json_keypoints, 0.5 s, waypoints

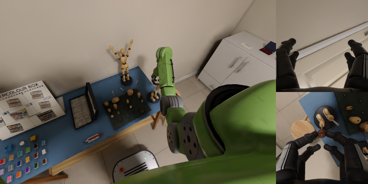R 542 -378 919, 0 0 -100, 35 94 0, 17, tips 18 -16 146, 18 17 146, -18 11 145, -18 -12 145. L 338 523 1740, 28 85 -45, -38 -34 -86, 125, tips 18 70 147, 18 -70 146, -18 -70 147, -18 70 147. Base. Head -23 56. Camera 99 -27 1585, 52 -22 -83, -39 -92 0
{"right": {"points": [542.4, -378.1, 1038.9, 535.4, -395.2, 918.9, 548.4, -360.6, 918.9], "thumb": [18.4, -16.3, 146.2], "index": [18.4, 16.7, 146.2], "middle": [-18.4, 11.4, 144.8], "ring": [-18.4, -11.5, 144.7]}, "left": {"points": [305.1, 421.8, 1794.2, 310.7, 499.0, 1677.3, 365.7, 547.9, 1801.8], "thumb": [18.3, 70.3, 146.8], "index": [18.4, -70.3, 146.4], "middle": [-18.4, -70.2, 146.9], "ring": [-18.4, 70.1, 146.9]}, "base": [0.0, 0.0, 0.000], "head": [-0.397, 0.974]}

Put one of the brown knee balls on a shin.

{"right": {"points": [541.7, -378.4, 972.9, 538.0, -388.3, 852.9, 545.8, -367.5, 853.0], "thumb": [18.4, -12.3, 144.9], "index": [18.4, 10.8, 144.4], "middle": [-18.4, 11.5, 144.7]}, "left": {"points": [305.6, 422.5, 1794.3, 310.9, 499.3, 1677.4, 366.1, 548.5, 1801.3], "middle": [-18.4, -70.1, 147.0]}, "base": [0.0, -0.4, 0.000]}
